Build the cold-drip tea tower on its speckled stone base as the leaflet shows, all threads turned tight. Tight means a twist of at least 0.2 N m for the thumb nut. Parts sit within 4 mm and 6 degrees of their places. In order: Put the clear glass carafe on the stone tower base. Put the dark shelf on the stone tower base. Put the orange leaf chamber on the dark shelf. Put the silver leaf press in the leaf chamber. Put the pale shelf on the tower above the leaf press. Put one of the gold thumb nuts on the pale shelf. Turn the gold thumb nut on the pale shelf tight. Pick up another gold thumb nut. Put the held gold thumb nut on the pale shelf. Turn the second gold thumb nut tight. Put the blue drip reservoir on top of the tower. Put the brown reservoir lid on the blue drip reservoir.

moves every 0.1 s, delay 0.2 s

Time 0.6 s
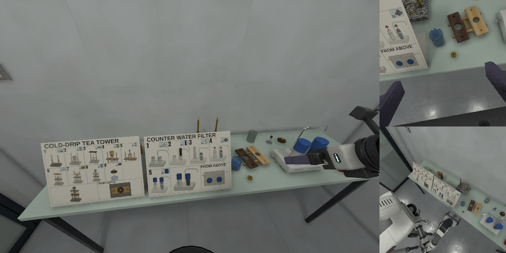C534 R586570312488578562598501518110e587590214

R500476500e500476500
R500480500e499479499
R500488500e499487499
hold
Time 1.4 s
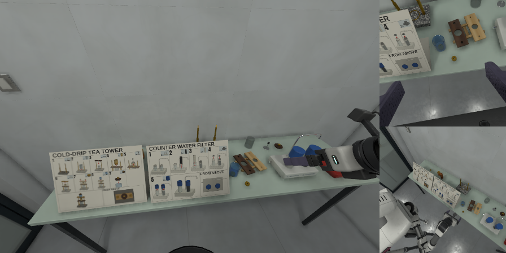C534 R586571312488578562598501518110e586591214

B501499500
B506494500
B513486500
B521478499
B527471499
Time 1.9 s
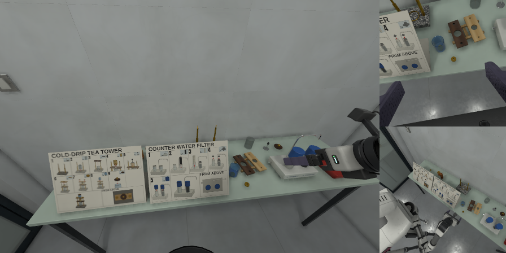C534 R586571313488578562598501518110e587591215

B531466499
B534463500
B536462500
B537461499
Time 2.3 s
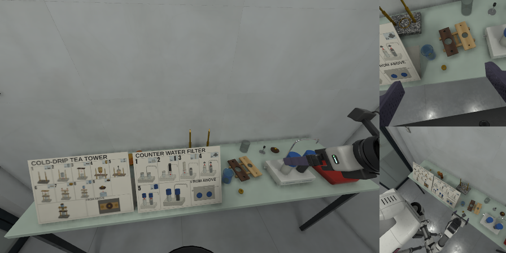C534 R586571312488578562598501518110e586591215

B536462499
B533465499
B528470500
B522476500
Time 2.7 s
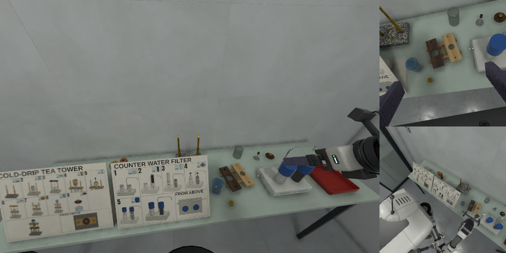C534 R586572312488578562598501518110e586591214

B516483500
B509491499
hold
hold
